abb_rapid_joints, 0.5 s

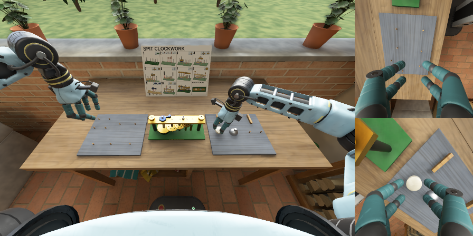R joints 83 55 -91 108 -96 85 -82, 453 -216 73, -1 0 -100, 72 -70 -1, 39, tips 18 -27 131, 19 27 131, -19 27 131, -19 -27 131. L joints 114 74 -102 112 -80 98 -140, 422 334 211, 0 0 -100, -100 -5 0, 33, tips 19 24 131, 19 -25 131, -19 -24 131, -19 24 131. Torso joints 679. Base. Head 0 52. Camera 128 0 553, 61 0 -79, 0 -100 0
T_ROB_R: MoveAbsJ [82.9,54.9,-91.0,108.3,-95.8,84.7,-82.0], vmax, fine, tool0;
T_ROB_R: g_MoveTo 38.7;
T_ROB_R: Set_thumb [18.4,-27.4,131.4];
T_ROB_R: Set_index [18.6,27.4,131.4];
T_ROB_R: Set_middle [-18.6,26.8,131.0];
T_ROB_R: Set_ring [-18.6,-26.7,131.2];
T_ROB_L: MoveAbsJ [114.3,74.5,-101.8,111.7,-79.9,98.4,-139.9], vmax, fine, tool0;
T_ROB_L: g_MoveTo 32.8;
T_ROB_L: Set_thumb [18.9,24.5,131.2];
T_ROB_L: Set_index [18.6,-24.5,130.9];
T_ROB_L: Set_middle [-18.6,-24.3,131.0];
T_ROB_L: Set_ring [-18.6,24.3,131.4];
Set_torso [679.4];
Set_base [0.0,0.0,0.0];
Set_head [0.0,52.0];

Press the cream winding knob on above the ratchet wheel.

T_ROB_R: MoveAbsJ [81.9,54.8,-91.6,108.1,-97.0,83.6,-81.7], vmax, fine, tool0;
T_ROB_R: Set_thumb [18.4,-27.2,131.4];
T_ROB_R: Set_index [18.6,27.5,131.3];
T_ROB_R: Set_middle [-18.6,27.1,131.6];
T_ROB_R: Set_ring [-18.6,-27.0,131.3];
T_ROB_L: g_MoveTo 33.1;
T_ROB_L: Set_index [18.6,-24.4,130.9];
T_ROB_L: Set_middle [-18.6,-24.1,130.9];
T_ROB_L: Set_ring [-18.6,24.4,131.4];
